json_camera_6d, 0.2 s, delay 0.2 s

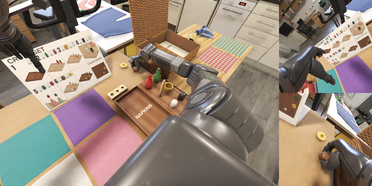R -27 -171 861, -3 60 80, -54 -68 49, 27, tips 15 26 124, 24 68 126, 6 68 125, -9 40 59, -21 40 53. L -346 -105 399, -3 60 80, 72 57 -40, 96, tips 15 12 123, 21 -106 124, 4 -106 125, -13 -107 122, -28 -104 102. Base. Head -46 52. Camera 612, 3 -60 -80
{"right": {"position": [-0.027, -0.171, 0.861], "rotation": [-0.838, 0.421, -0.347, -0.545, -0.684, 0.485], "gripper": 0.027, "thumb": [0.015, 0.026, 0.124], "index": [0.024, 0.068, 0.126], "middle": [0.006, 0.068, 0.125], "ring": [-0.009, 0.040, 0.059], "little": [-0.021, 0.040, 0.053]}, "left": {"position": [-0.346, -0.105, 0.399], "rotation": [0.696, -0.562, 0.448, 0.718, 0.568, -0.402], "gripper": 0.096, "thumb": [0.015, 0.012, 0.123], "index": [0.021, -0.106, 0.124], "middle": [0.004, -0.106, 0.125], "ring": [-0.013, -0.107, 0.122], "little": [-0.028, -0.104, 0.102]}, "base": [0.000, 0.000, 0.000], "head": [-0.801, 0.899]}

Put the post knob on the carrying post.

{"right": {"position": [-0.022, -0.199, 0.814], "rotation": [-0.834, 0.431, -0.345, -0.551, -0.678, 0.486], "gripper": 0.011, "thumb": [0.016, 0.047, 0.118], "index": [0.022, 0.056, 0.122], "middle": [0.006, 0.055, 0.121], "ring": [-0.010, 0.041, 0.058], "little": [-0.021, 0.041, 0.052]}, "left": {"position": [-0.346, -0.105, 0.399], "rotation": [0.696, -0.562, 0.448, 0.718, 0.568, -0.402], "gripper": 0.096, "thumb": [0.015, 0.012, 0.123], "index": [0.021, -0.106, 0.124], "middle": [0.004, -0.106, 0.125], "ring": [-0.013, -0.107, 0.122], "little": [-0.028, -0.104, 0.102]}, "base": [0.000, 0.000, 0.000], "head": [-0.801, 0.899]}
